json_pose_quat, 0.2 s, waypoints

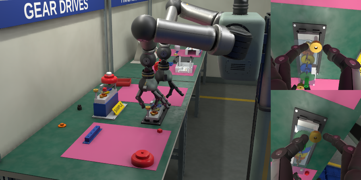R 405 -80 84, 0 0 -100, -92 -38 0, 29, tips 0 -25 145, 23 99 133, 0 22 147, -23 99 132. L 447 89 84, 0 0 -100, 100 0 0, 29, tips 0 24 145, 23 -101 130, 0 -23 147, -23 -100 132. Base. Camera 115 1469 642, 26 -91 -32, -96 -27 -1
{"right": {"position": [0.405, -0.080, 0.084], "rotation": [0.001, 0.831, -0.557, 0.001], "gripper": 0.029, "thumb": [0.000, -0.025, 0.145], "index": [0.023, 0.099, 0.133], "middle": [0.000, 0.022, 0.147], "ring": [-0.023, 0.099, 0.132]}, "left": {"position": [0.447, 0.089, 0.084], "rotation": [0.001, -0.708, -0.706, 0.001], "gripper": 0.029, "thumb": [0.000, 0.024, 0.145], "index": [0.023, -0.101, 0.130], "middle": [0.000, -0.023, 0.147], "ring": [-0.023, -0.100, 0.132]}, "base": [0.000, 0.000, 0.000]}

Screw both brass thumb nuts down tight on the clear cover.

{"right": {"rotation": [0.002, 0.828, -0.561, 0.000], "gripper": 0.025, "thumb": [0.000, -0.021, 0.145], "index": [0.023, 0.102, 0.130], "middle": [0.000, 0.019, 0.147], "ring": [-0.023, 0.103, 0.129]}, "left": {"rotation": [0.000, -0.712, -0.702, 0.000], "gripper": 0.024, "thumb": [0.000, 0.022, 0.146], "index": [0.023, -0.103, 0.129], "middle": [0.000, -0.018, 0.147], "ring": [-0.023, -0.103, 0.129]}}
